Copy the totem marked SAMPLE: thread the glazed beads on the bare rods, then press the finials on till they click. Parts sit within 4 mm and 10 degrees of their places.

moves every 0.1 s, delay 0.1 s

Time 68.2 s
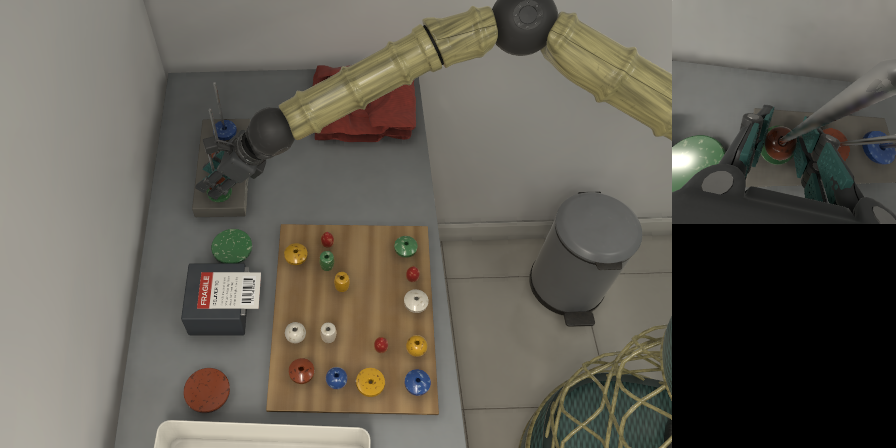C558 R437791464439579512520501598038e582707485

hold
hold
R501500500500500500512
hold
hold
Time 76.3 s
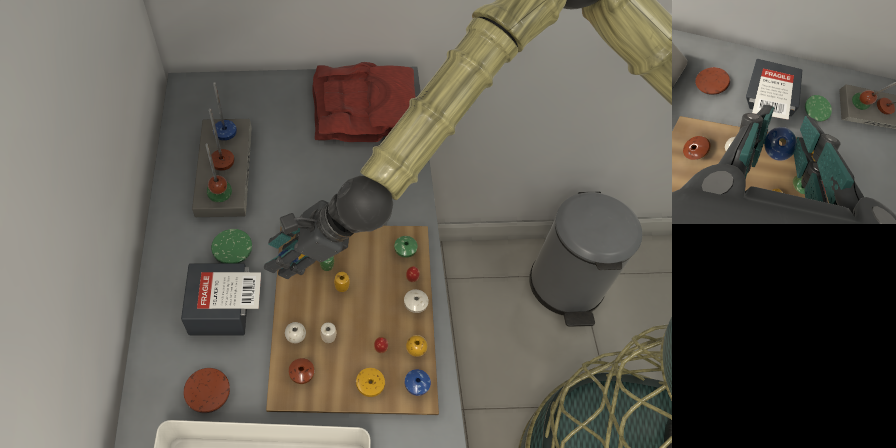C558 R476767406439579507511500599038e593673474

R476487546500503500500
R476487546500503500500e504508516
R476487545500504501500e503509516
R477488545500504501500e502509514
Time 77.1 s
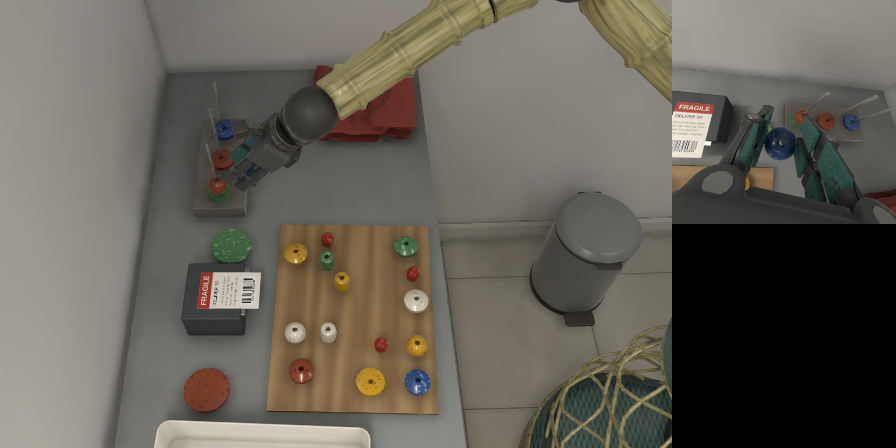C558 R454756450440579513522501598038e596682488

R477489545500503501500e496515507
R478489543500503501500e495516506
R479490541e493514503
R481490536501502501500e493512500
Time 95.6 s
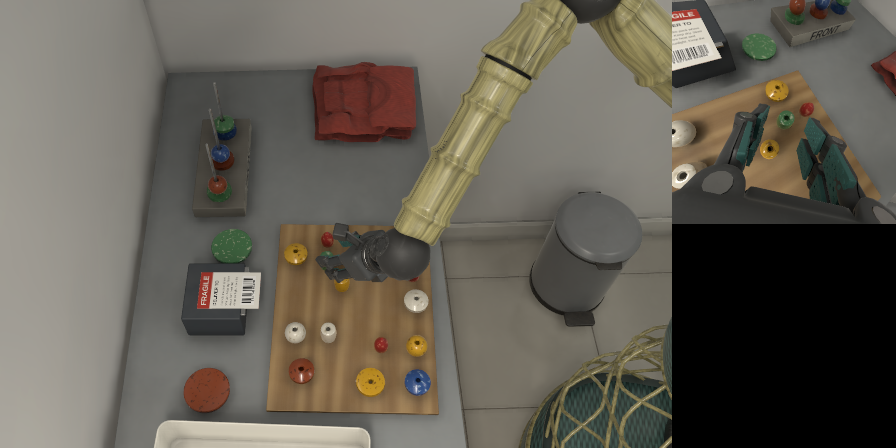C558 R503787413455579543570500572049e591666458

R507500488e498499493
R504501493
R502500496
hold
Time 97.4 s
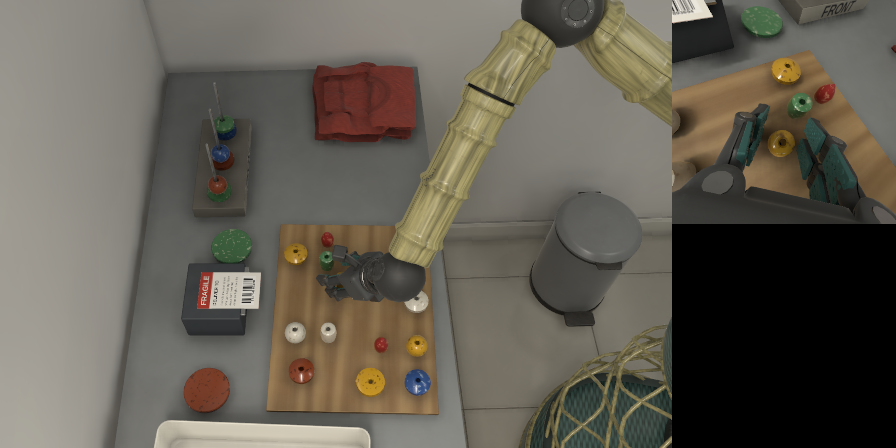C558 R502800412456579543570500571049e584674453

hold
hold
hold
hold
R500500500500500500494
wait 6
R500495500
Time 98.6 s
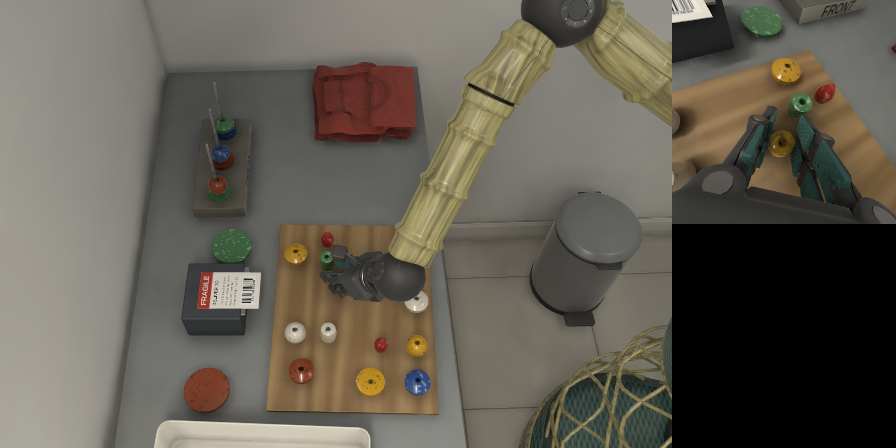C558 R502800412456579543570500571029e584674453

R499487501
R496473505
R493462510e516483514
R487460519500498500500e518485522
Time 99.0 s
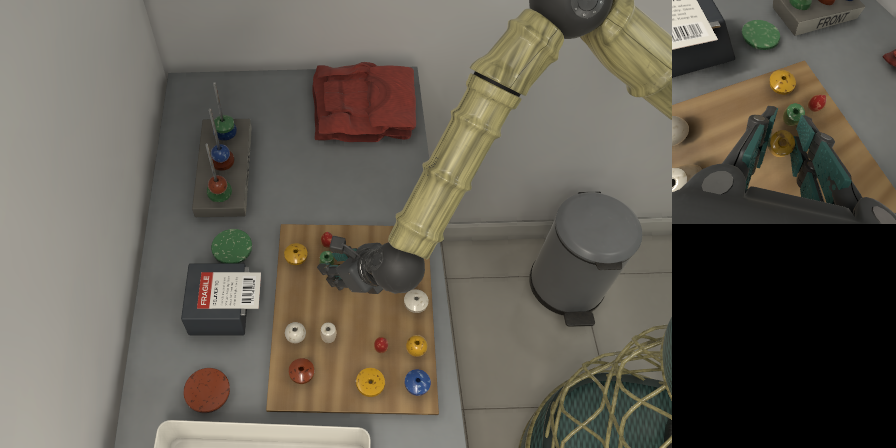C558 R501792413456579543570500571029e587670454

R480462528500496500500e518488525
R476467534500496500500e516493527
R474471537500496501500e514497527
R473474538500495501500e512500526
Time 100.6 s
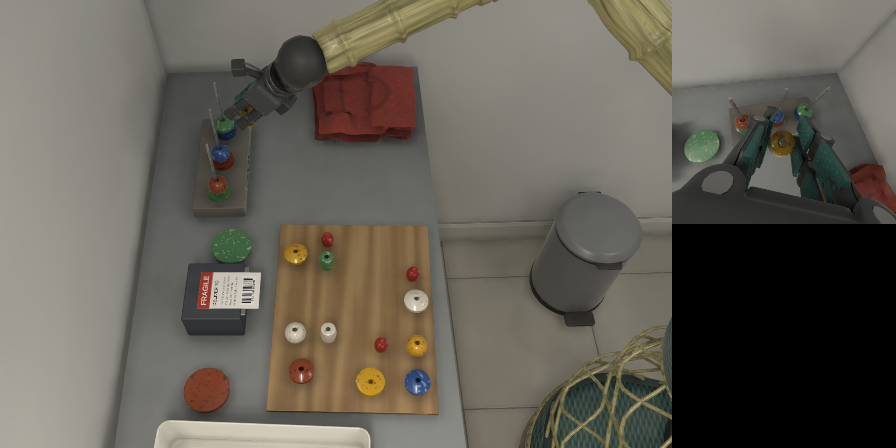C558 R454754480445579526543501590029e600680492

R472493538501496501500e488524504
R475494533501496501500
R479496529500497501500
R483497524500498501500
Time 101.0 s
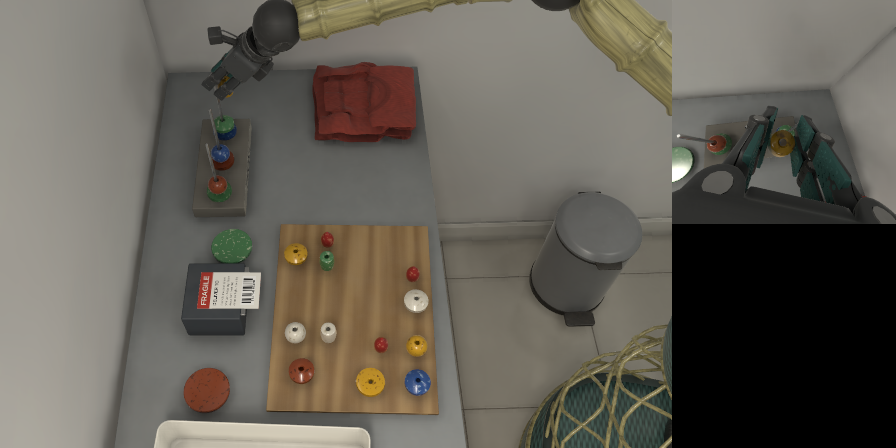C558 R443751497443579522537500593029e595691494

R485497519
R489497513501499501500
R492499508
R496498505
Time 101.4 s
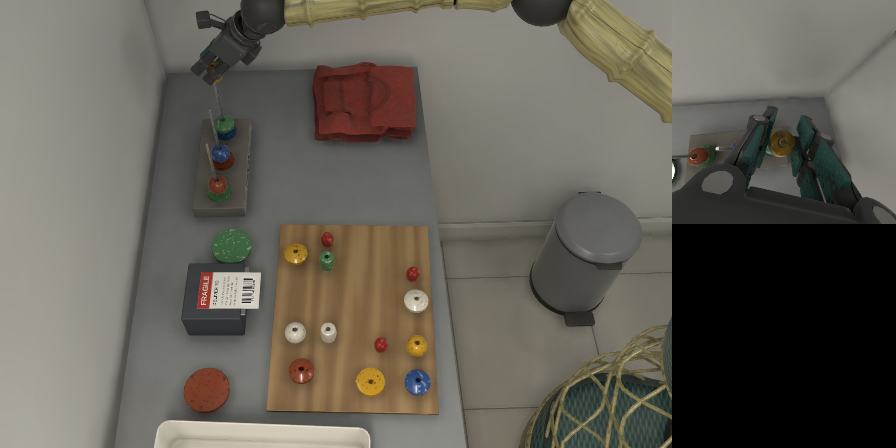C558 R437750505442579521535500594029e591698492

R498499502
hold
hold
hold
hold
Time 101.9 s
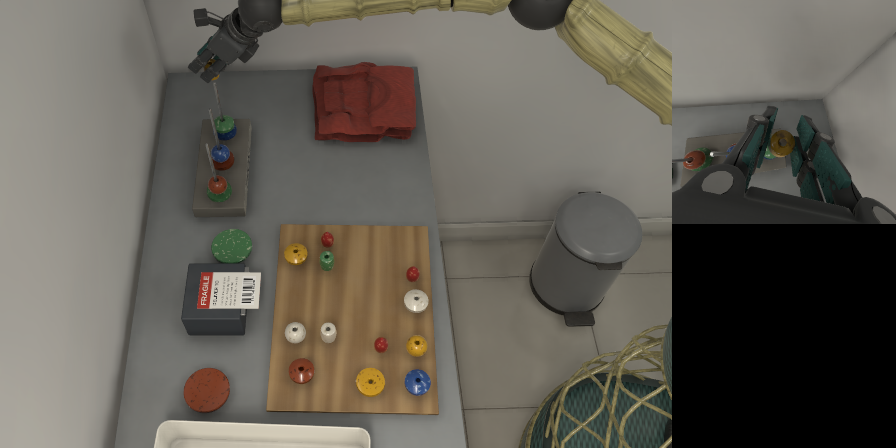C558 R436750506442578522535500594029e589699492

hold
hold
R501498499
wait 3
R500507499
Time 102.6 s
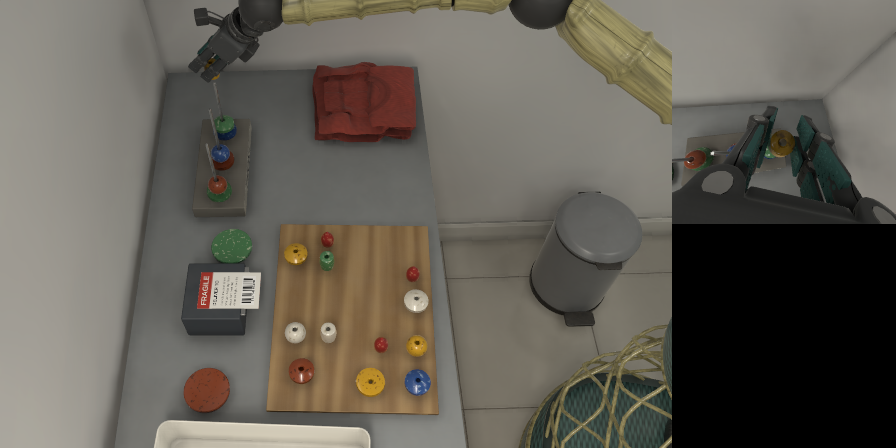C558 R436750506442578522535500594029e590699492

R500513499
R500514500
R500512500
R501516499e499509504
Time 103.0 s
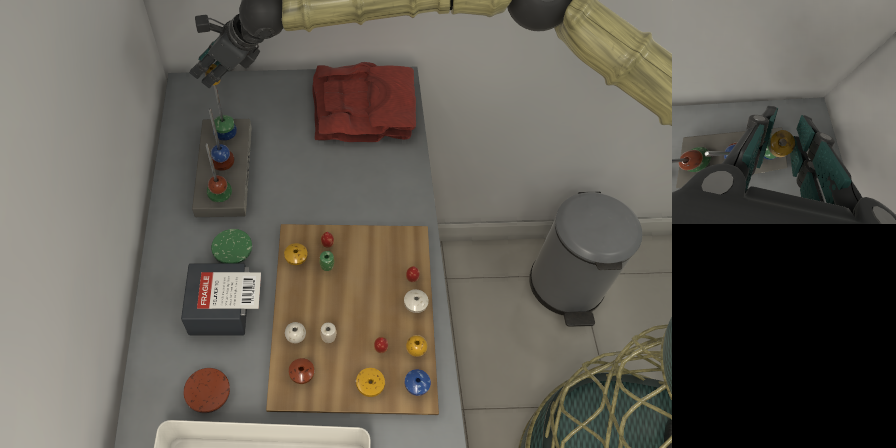C558 R436754506442579522535500594029e589700492

R501524498e498512505
R500534499
R500541500
R500541499
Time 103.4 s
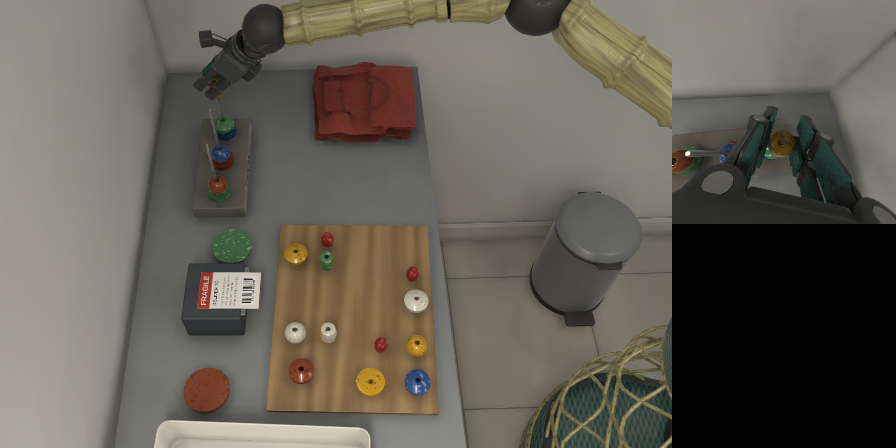C558 R436767506442579522535500594029e588706494

R501536499
R501527499e497514503
R501517499
R501508499
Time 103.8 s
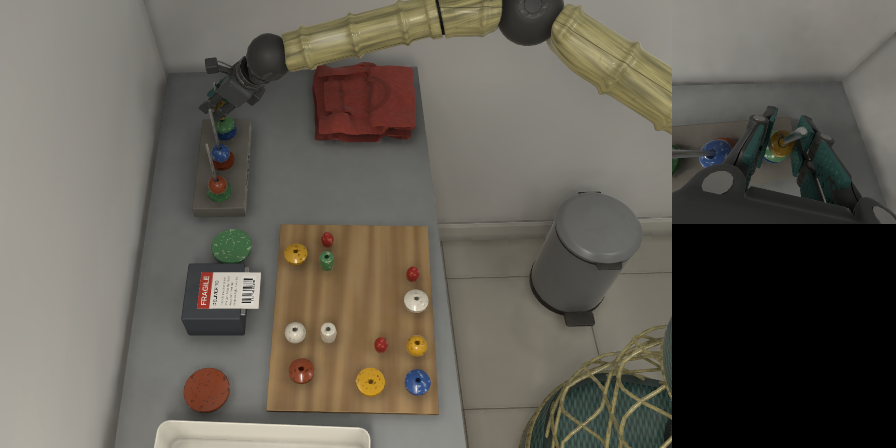C558 R436781506442578522535500594029e587711494

R500501499
hold
hold
R500499500500500500512
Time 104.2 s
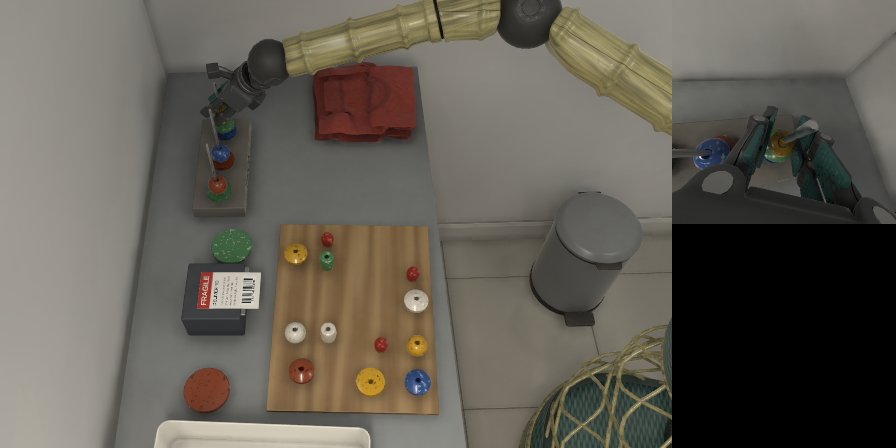C558 R436783506442578522535500594029e587712494

hold
hold
hold
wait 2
R505497497
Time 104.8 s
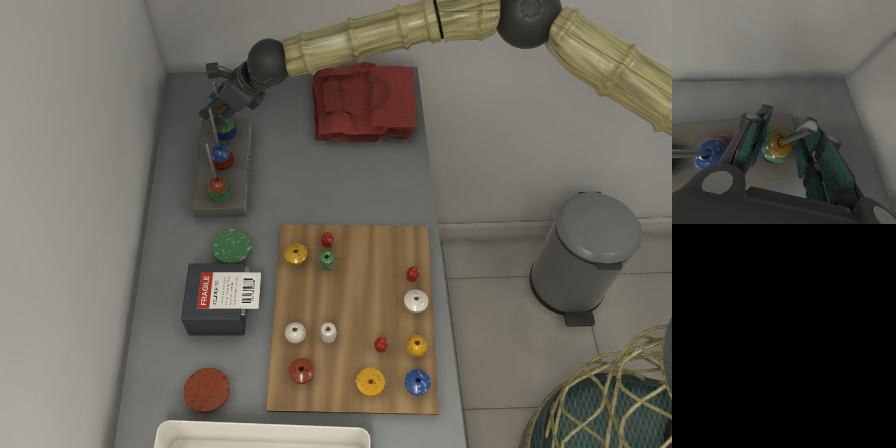C558 R436783506442579522535500594041e587712494

R511494495
R522488489
R532485482
R535484472500499499500e524467514
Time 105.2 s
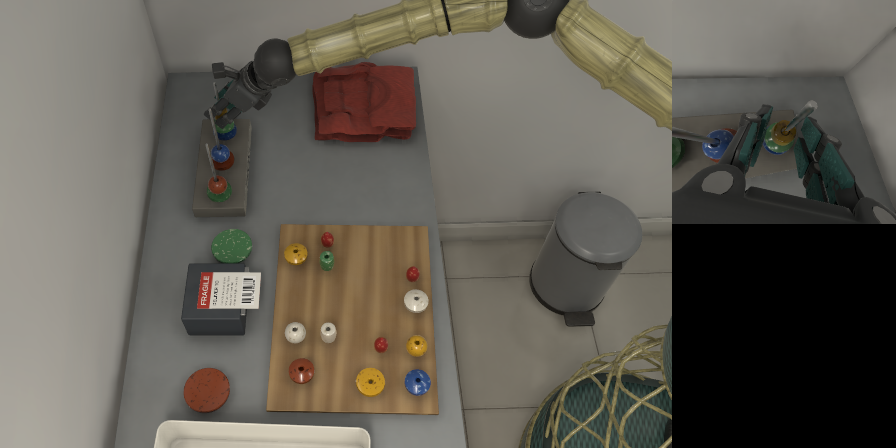C558 R441781504442578522535500594041e591706497

R534487463500498499508e522471510
R530492458499497499500
R526495454499496499500
R523497451500496499500e506480494
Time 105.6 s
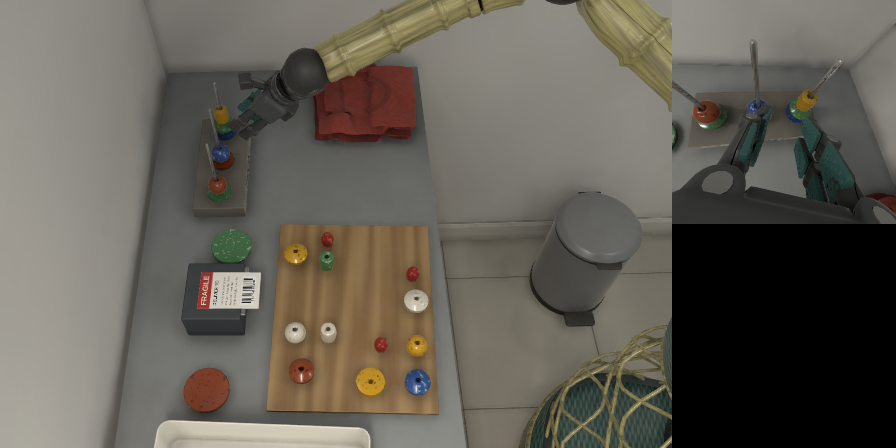C558 R455776489441578520532501595041e600692501

R521499450500496499500e502484492
R520502450500496499500e501486491
R521503450500496499500e500487490
R521504450500496499500e499488489
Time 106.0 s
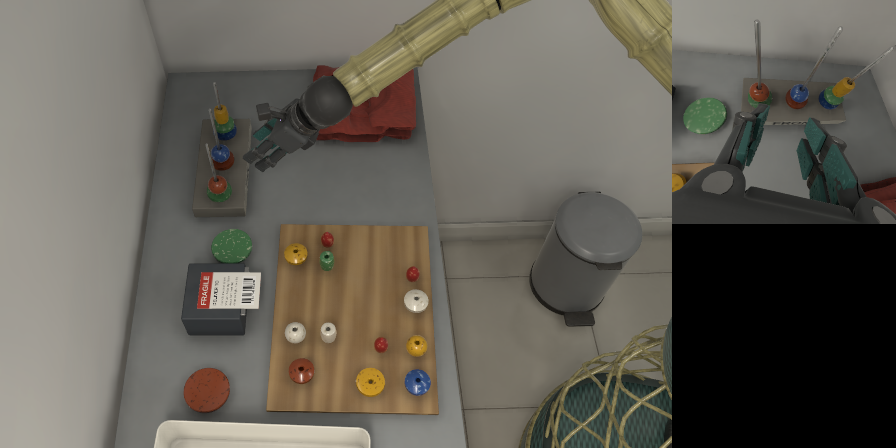C558 R465775468440578517527500596049e602684498

R520504451500495499500
R521506451499495499500
R521506451499496500500e496491487
R520506451500496500500e494493486
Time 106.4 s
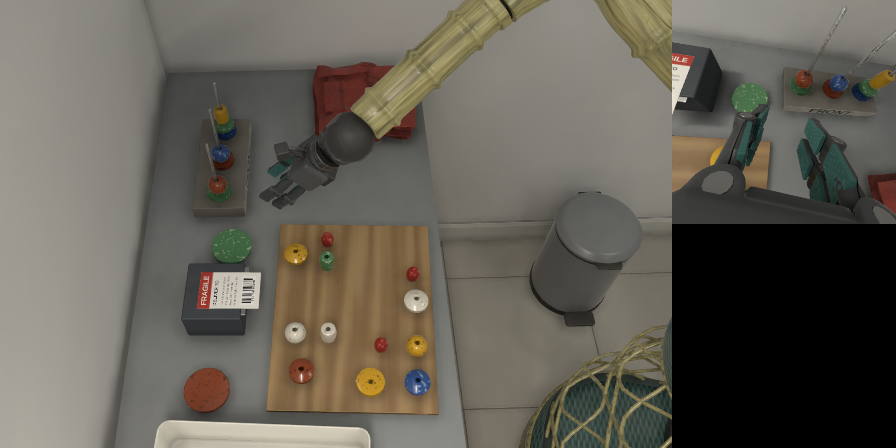C558 R475778444439579512520500598049e601677491

R520507451500495500500e493494484
R520508452500495499500e493494483
R521508452500496499500e491495481
R521507452500496500500e491495480
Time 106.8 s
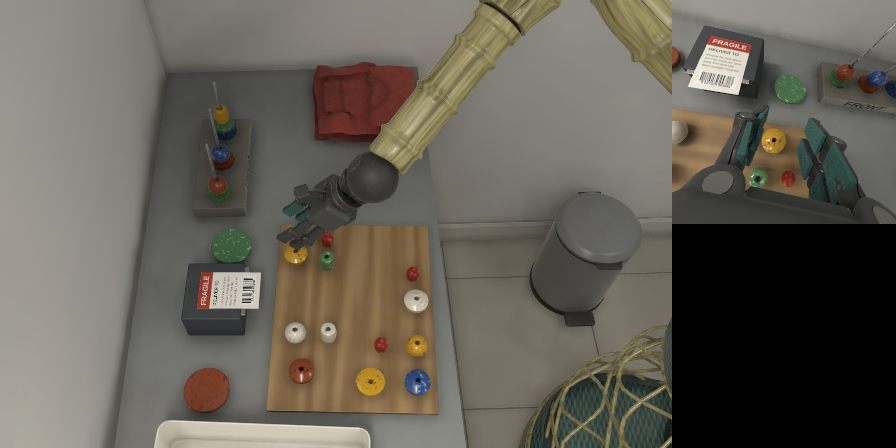C558 R482780425439579509514500599049e598675485

R520508452499496500500e490497480
R520508454499496500500e490498479
R518507457500497500500e490498479
R516505461500497499500e490499480
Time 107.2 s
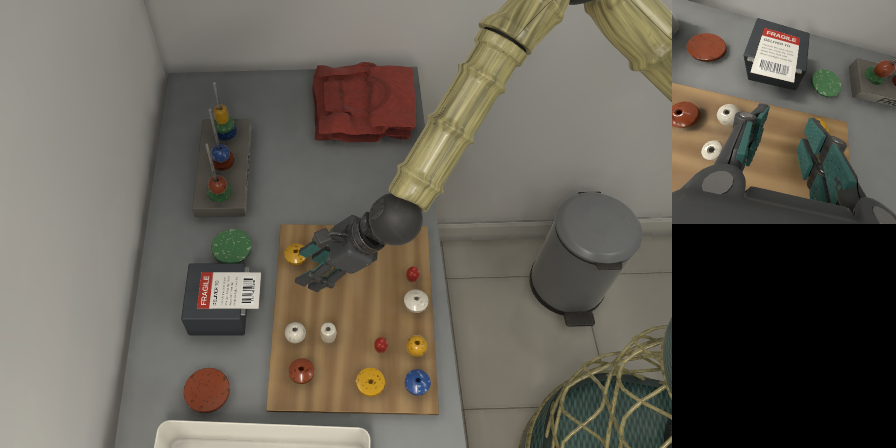C558 R491784404438578505508501600049e594673476

R514505466e491499481
R512504472500499500500e493499484
R510503477500499500500
R508502483
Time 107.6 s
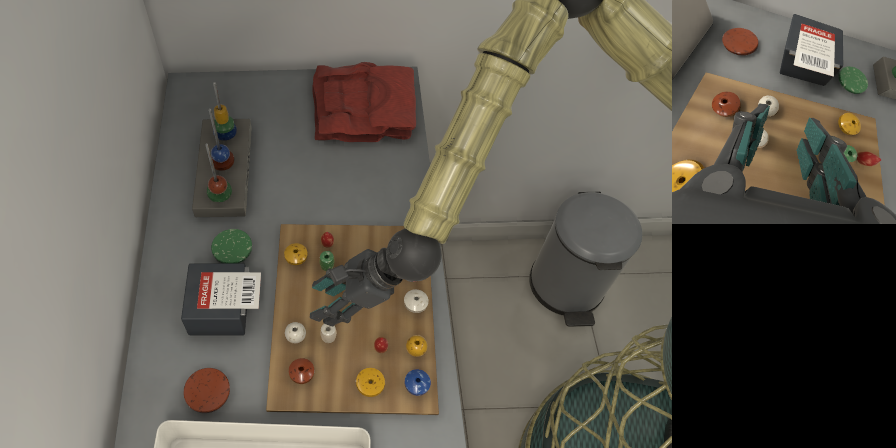C558 R498786388438579503505500600049e590673466

R506502488
R503501493
R501500496
hold
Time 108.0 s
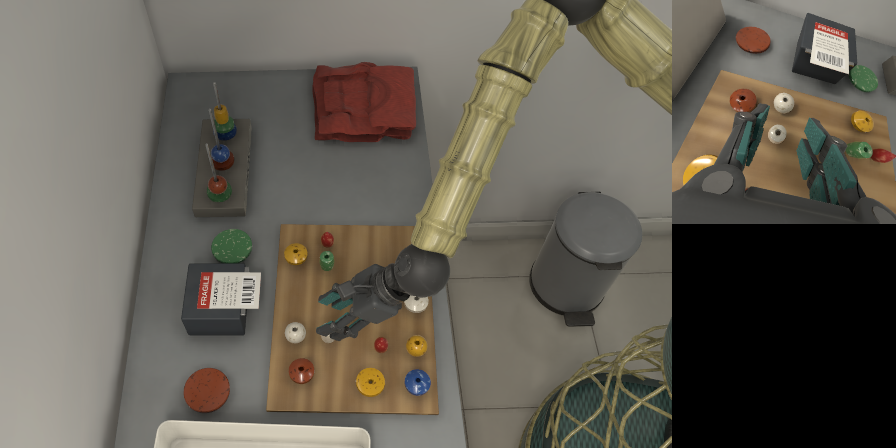C558 R500787383438579503505500600049e589673464

hold
hold
R498508500
R495516499
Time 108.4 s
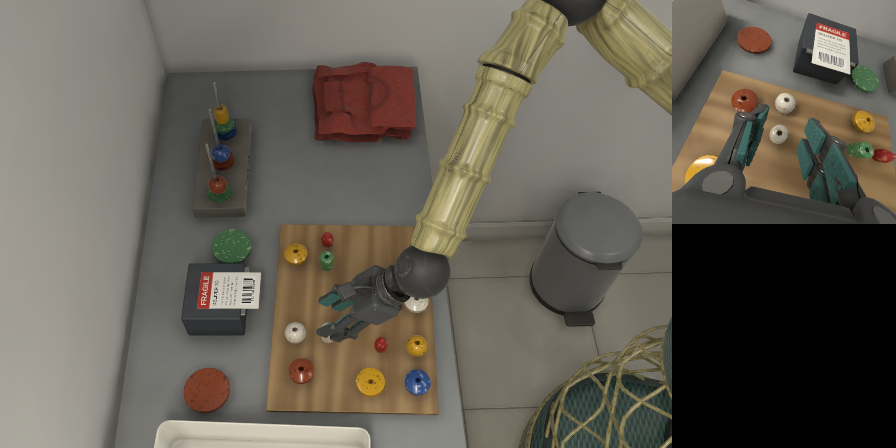C558 R500788383439579503505500600049e588673463

R492524499
R490527500
R492522500e489518499
R495515500
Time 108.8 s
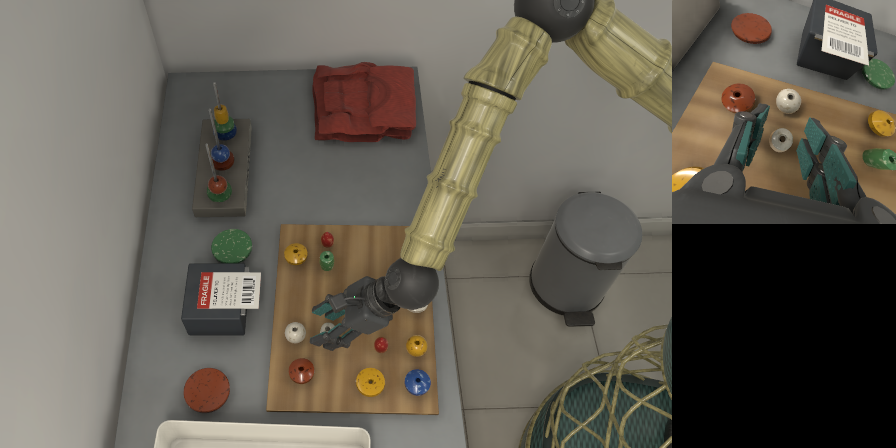C558 R496797383439579503505500600049e584679461

R497507500
R500502500
hold
R500499500500500500475
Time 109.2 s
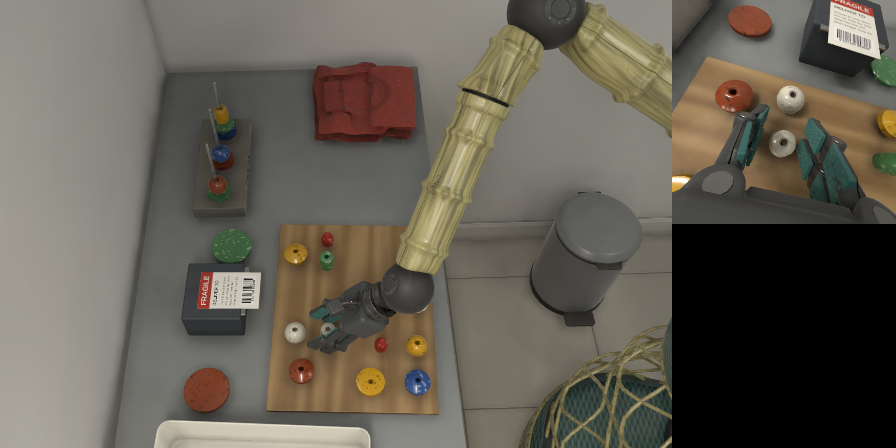C558 R495800383439579503505500600049e582682461

hold
hold
hold
hold
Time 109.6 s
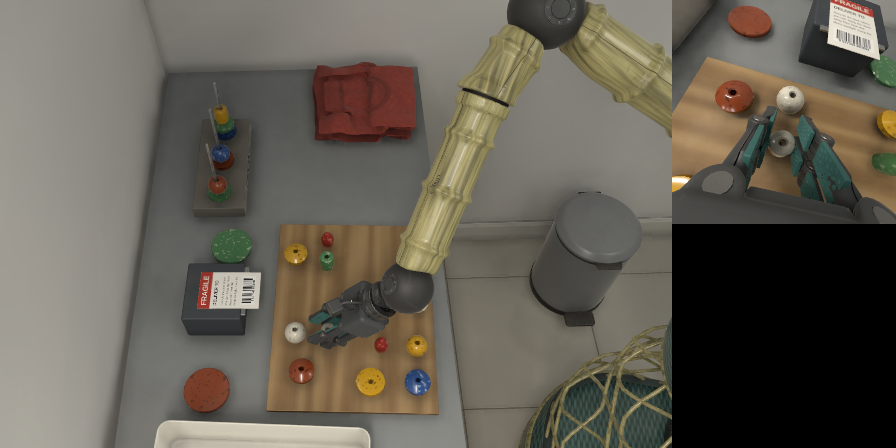C558 R495800383439579503505500600029e582682461

hold
R501495500500500500494
R500487500
R498474503
R495463507
R488458516e517481513
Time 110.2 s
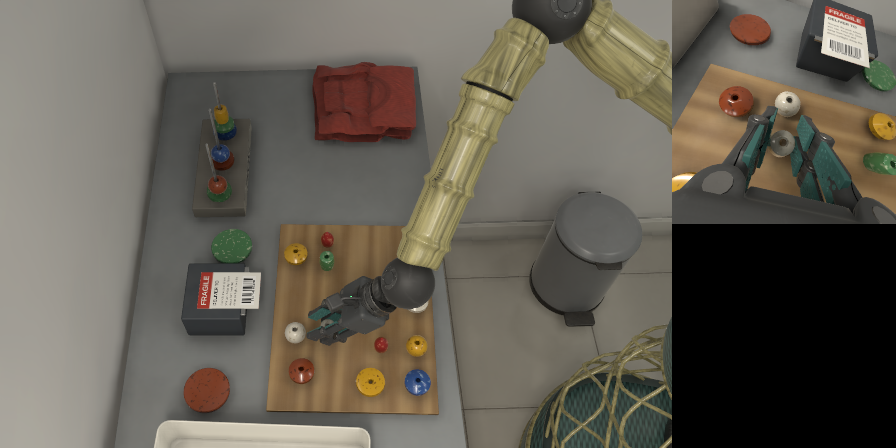C558 R495792384438579503505500600029e586676463

R482460524500501500500e516486517
R477467531500502500500e514492518
R473472535500502500500e511496518
R472476537500502500500e509500518
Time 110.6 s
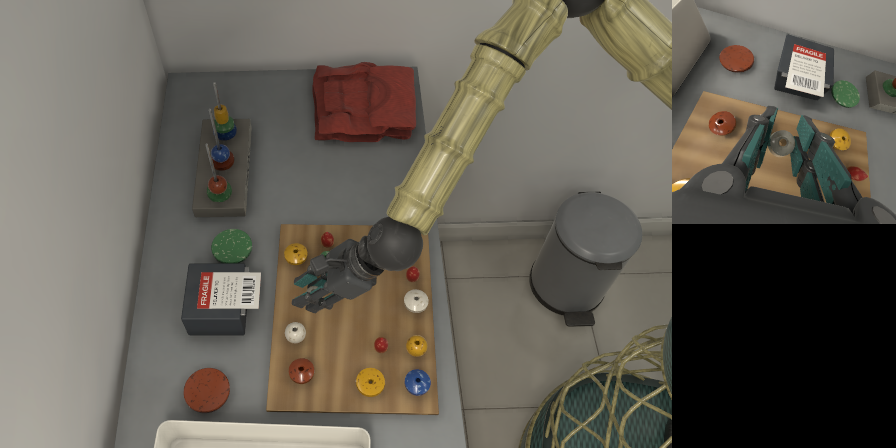C558 R488778393439579504506500600029e591672468

R472478538500503501500e507502516
R471481539500503501500e505505515
R471482539500503500500e503506514
R471483540500503500500e501508513
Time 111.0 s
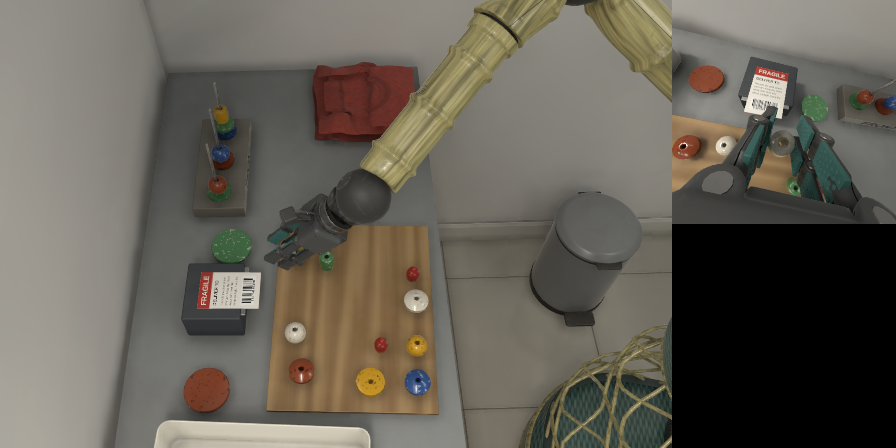C558 R475768410439579506510501599029e595673476

R470484540501503501500e500509512
R470484540501503501500
R470484540500503501500
R471485539
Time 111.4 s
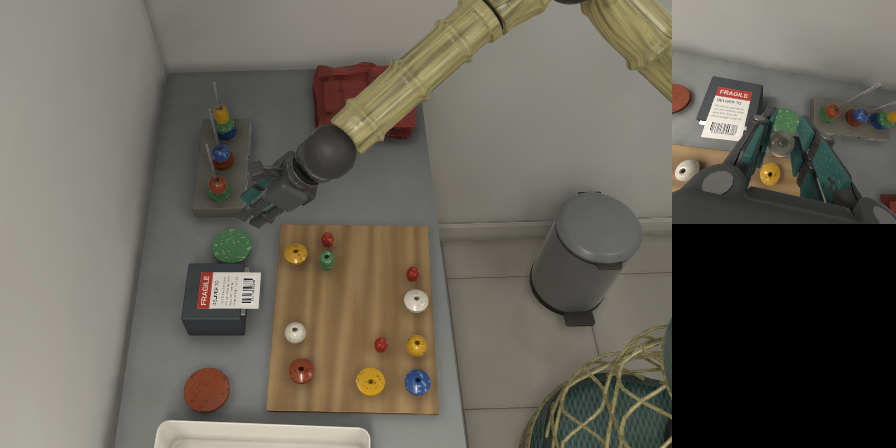C558 R461760430439579509515500599029e594678482

R471485539500502501500e495515507
R472485537500503501500e494516505
R474487535e493515503
R476487532501502501500e493512500
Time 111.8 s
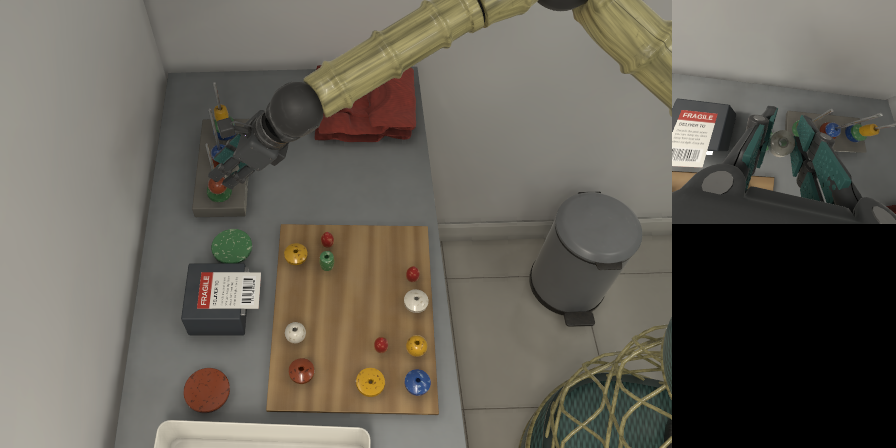C558 R448754448440579510518501598029e592685484

R480489528
R483491522
R486493518500501500500
R490494513
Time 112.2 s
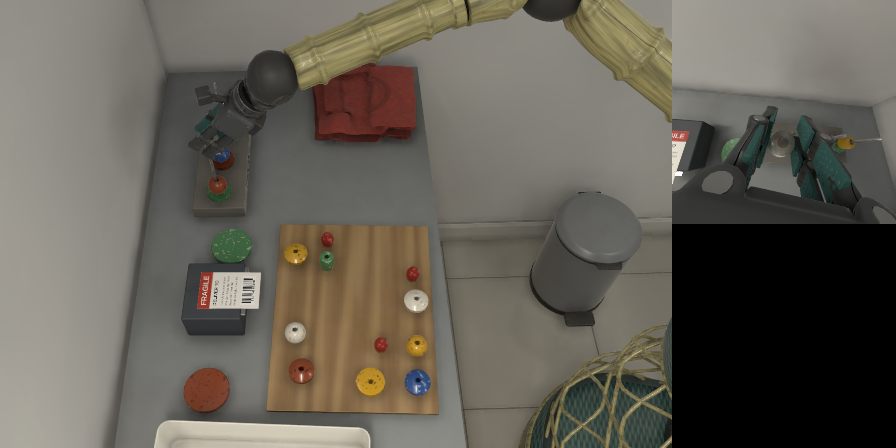C558 R440750459440579512520500598029e589689483

R493496509
R496498505
R498498502
hold
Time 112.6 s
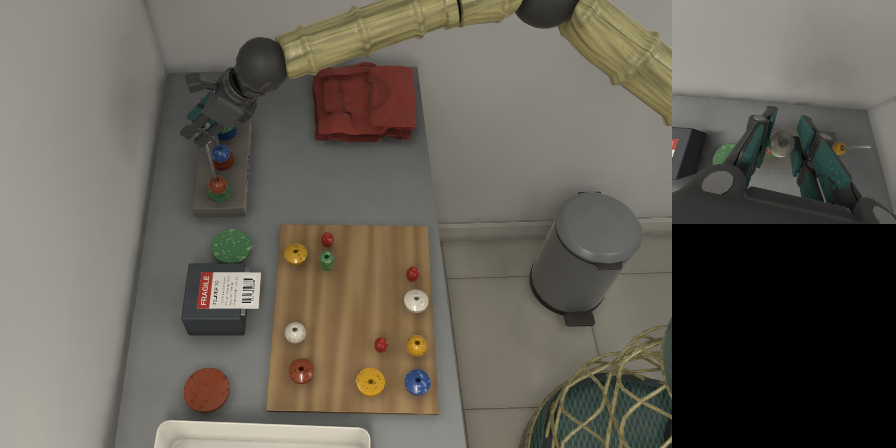C558 R437748463440579512520501598029e588691483

hold
hold
hold
R500507500
R500513500
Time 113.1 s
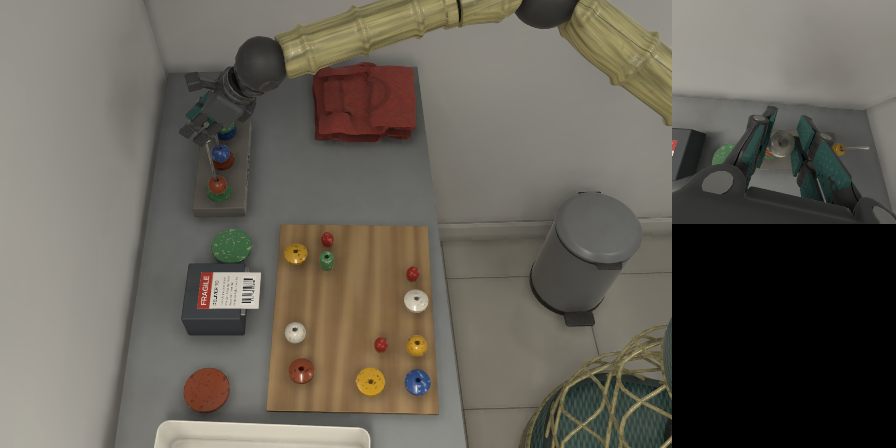C558 R437748463440579512520501598029e588691483

R500515500
R500512500e499506503
R501516500e498508503
R501524500e497510503
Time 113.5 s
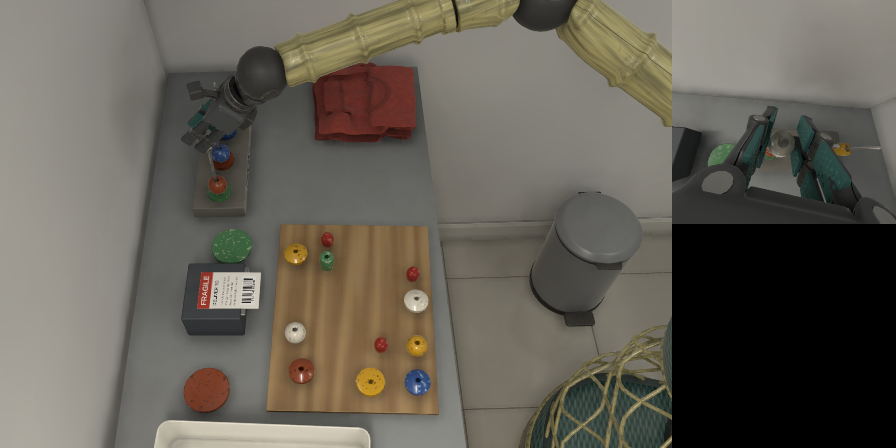C558 R437754463440579512520500598029e587693483

R500534499e496512502
R500540499e494514501
R500541500e494516501
R501537500e495515501
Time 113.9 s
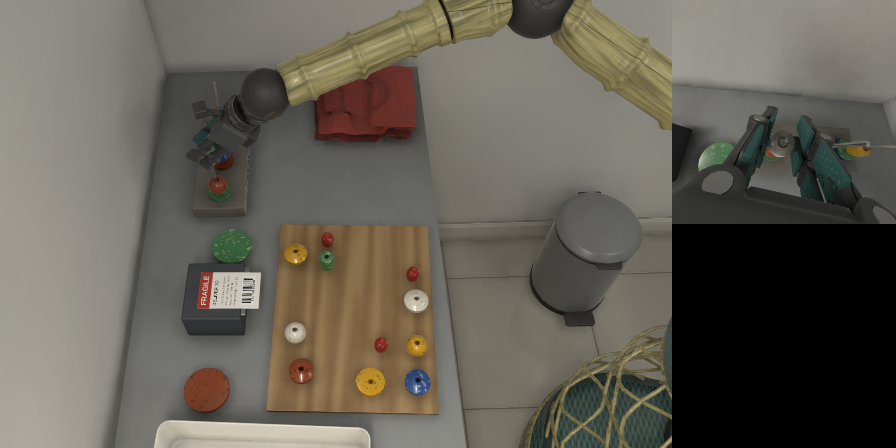C558 R437768463440579512520500598029e585698484

R501527499e495511500
R501517499e497507500
R501508499
hold
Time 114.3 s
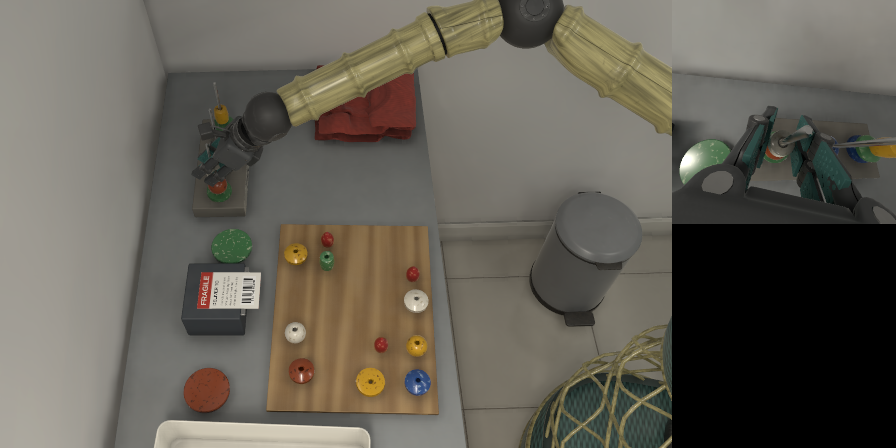C558 R437781463440579512520501598029e583703484

hold
R500499500500500500512
hold
hold
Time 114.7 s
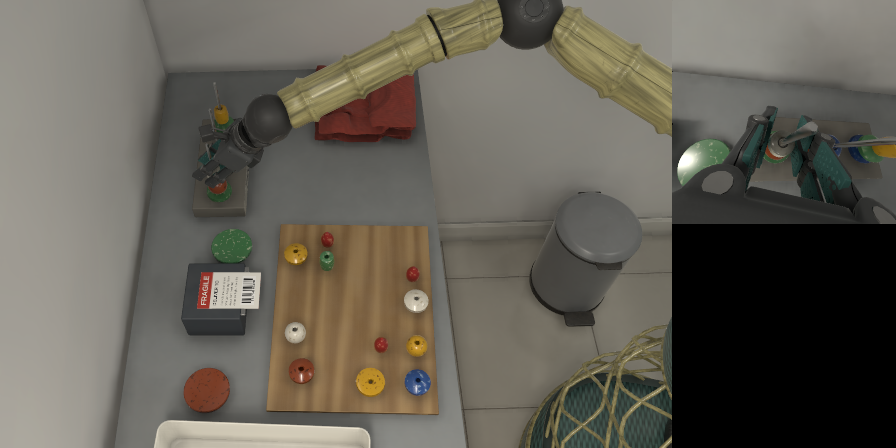C558 R437781463440579512520501598035e583703484

hold
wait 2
R505498499
R512495497
R524490492
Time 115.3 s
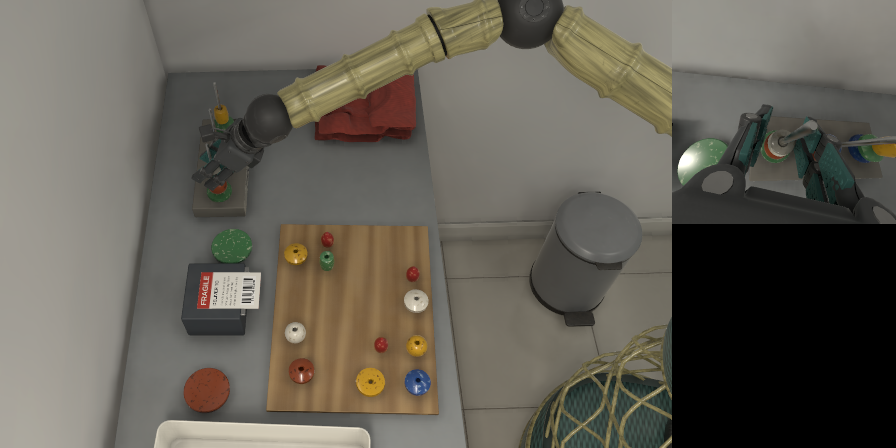C558 R437781463440579512520501598041e584703485

R535489486e519473513
R541493479500499500500e521473513
R542499472500498499524e519475509
R541504468500497499500e515478505
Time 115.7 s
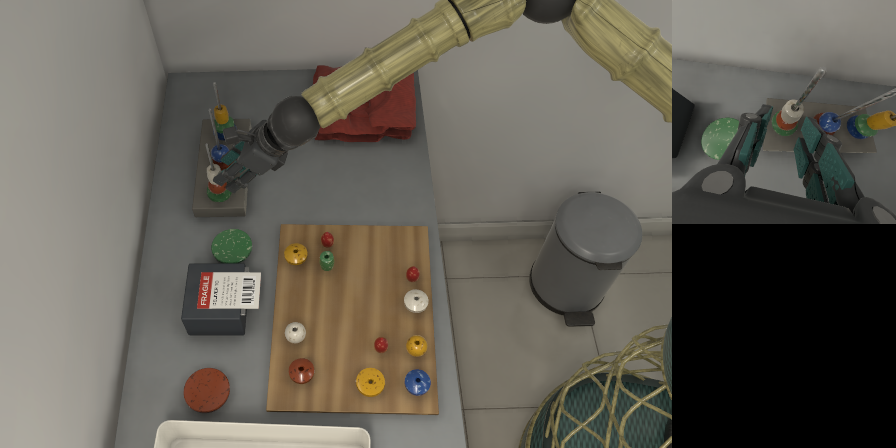C558 R451778458439578512520501598041e592692490

R539507465500497499500e511482502
R537511465500497499500e507486499
R533512467500497499500e504490497
R528512470e502493496
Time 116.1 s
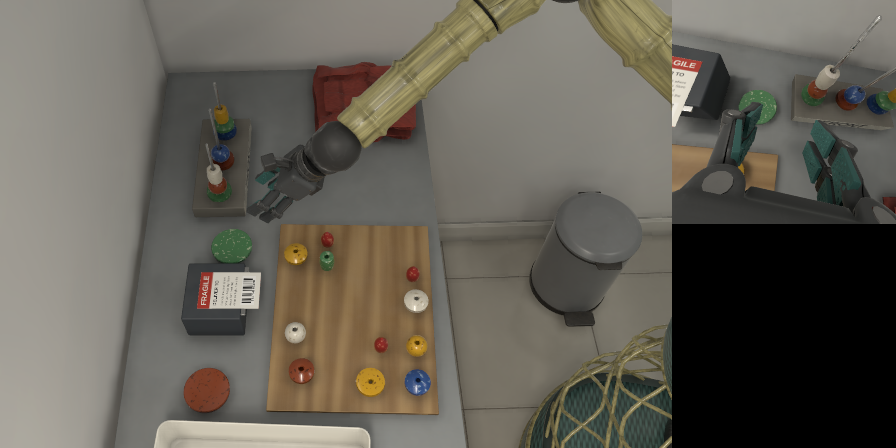C558 R468781443439578509516500599065e597683491

R525511473500498499500e500495496
R521508477e500496496
R516506481
R512505486
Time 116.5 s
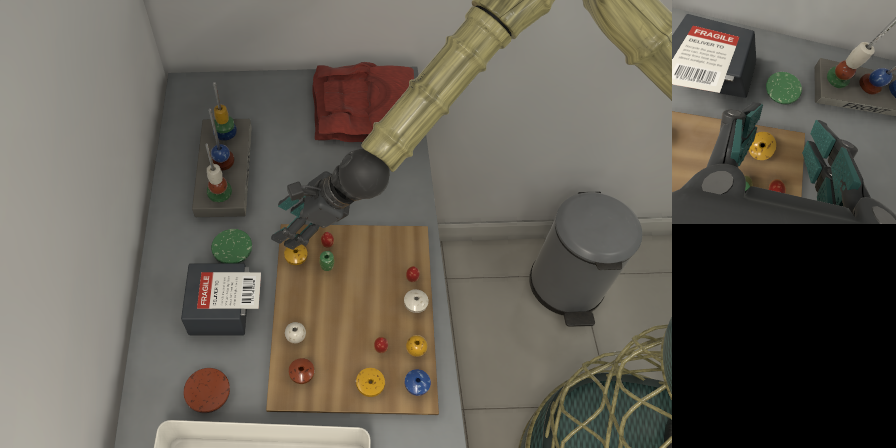C558 R479785431439579508513500599065e597680489

R509504490
R505502494
R503501497
hold
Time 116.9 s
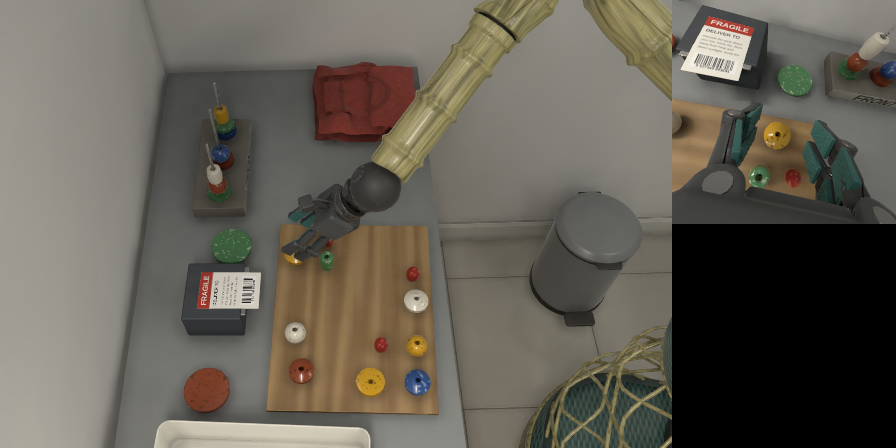C558 R483787427439579508513500599065e597680487

hold
hold
R497508500
R494516500
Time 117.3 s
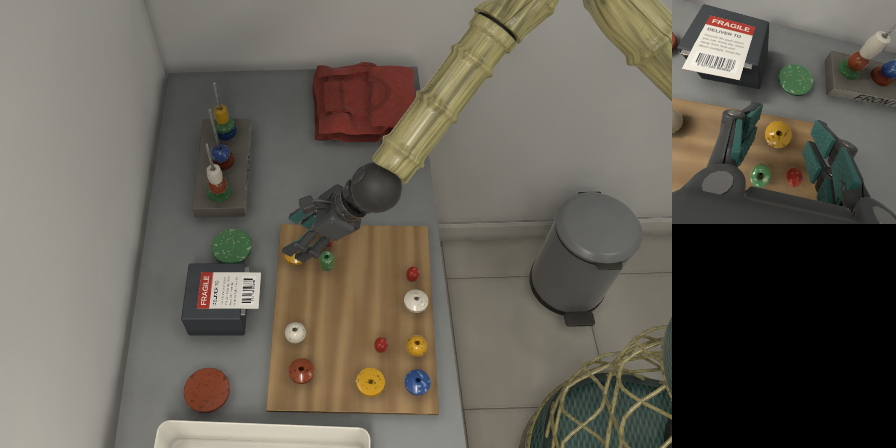C558 R483787427439579508513500599065e597680487

R492524500
R490527501e488519499
R492523501
R495516501
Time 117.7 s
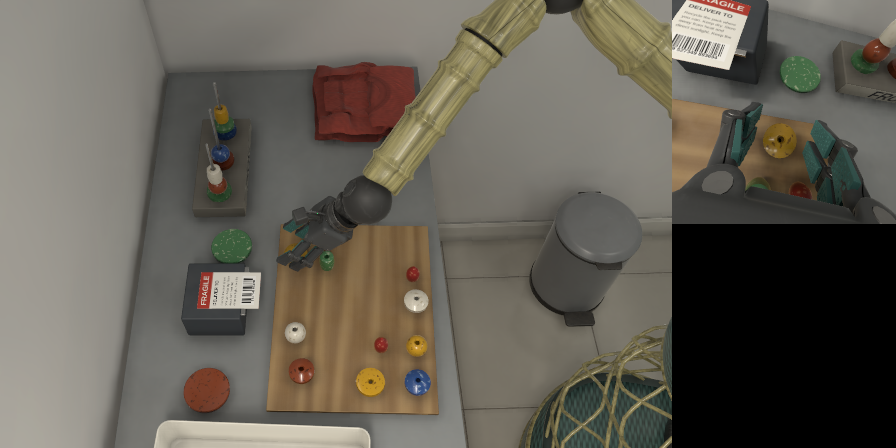C558 R479799427439579508513500599065e591687486

R498506500
R500501499
hold
R500500500500500500475
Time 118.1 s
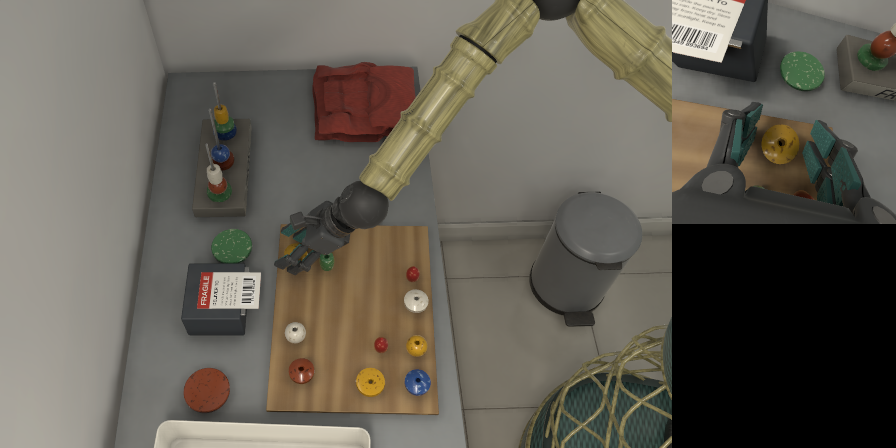C558 R478800427439579508513500599065e590688485

hold
hold
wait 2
R501500500500500500493
R501500500500500500504
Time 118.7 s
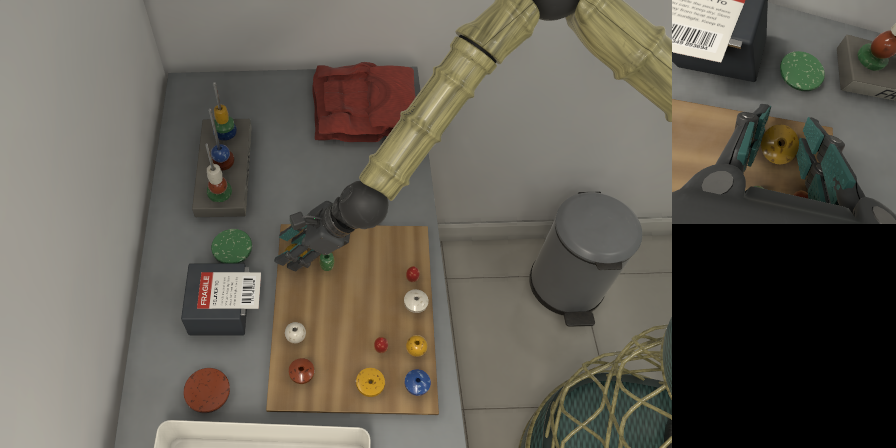C558 R478801427439579508513500599045e591689486

hold
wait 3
R500495499
R499488500
R497475503
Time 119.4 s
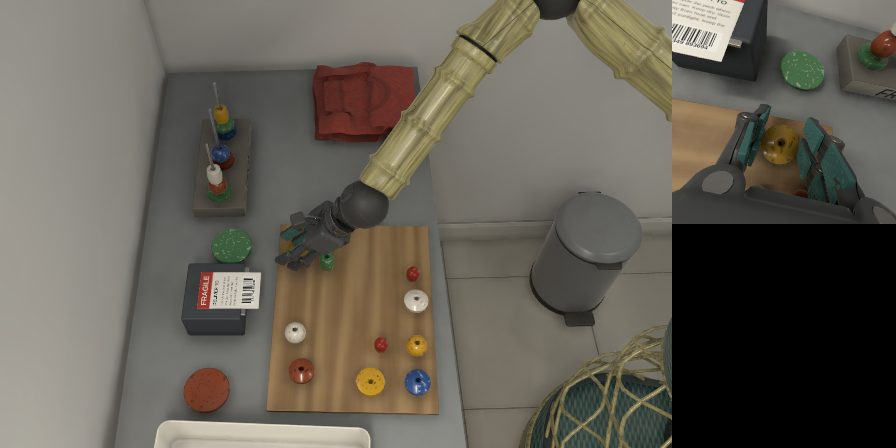C558 R478799427439579508513500599045e591687485

R494463508
R489458515500501500500e514484507
R483459522500502500500e512490509
R478464528500503500500e509494508
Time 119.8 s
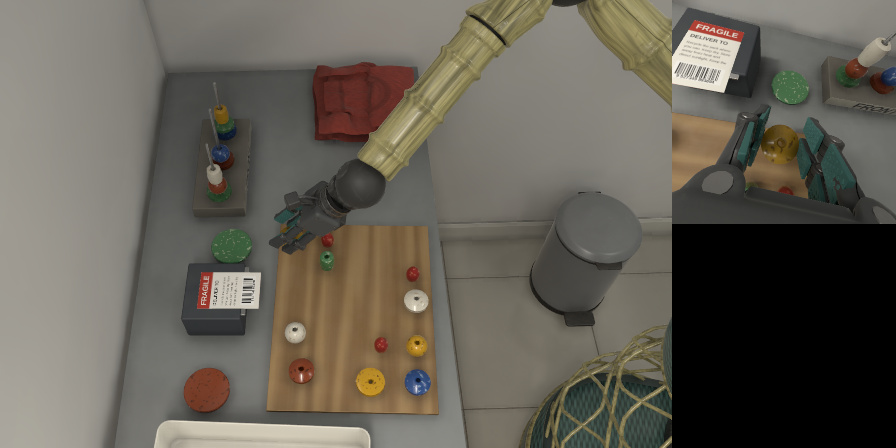C558 R476786431439579508513500599045e595682487

R476466531500503501500
R475468533500503501500
R474470535500503500500
R474473535500504500500e500507505
